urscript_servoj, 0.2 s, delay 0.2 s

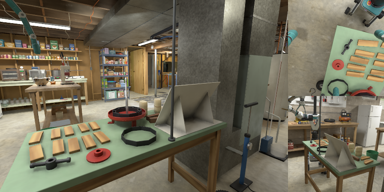R joints 141 49 -96 90 -62 115 136, 473 -225 401, 0 0 -100, 0 100 0, 175, tips 0 -96 200, 83 48 200, -83 48 200. Torso joints 223. Base. Camera 735 -640 342, 25 95 -18, 97 -26 -1
servoj([2.4642, 0.8573, -1.6750, 1.5729, -1.0737, 2.0072, 2.3719])
rq_move(0)
set_thumb([0.000, -0.096, 0.200])
set_index([0.083, 0.048, 0.200])
set_middle([-0.083, 0.048, 0.200])
set_torso([0.223])
set_base([0.000, 0.000, 0.0000])

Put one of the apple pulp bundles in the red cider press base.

servoj([2.4636, 0.8574, -1.6757, 1.5713, -1.0744, 2.0081, 2.3703])
set_base([-0.013, 0.127, -0.1337])
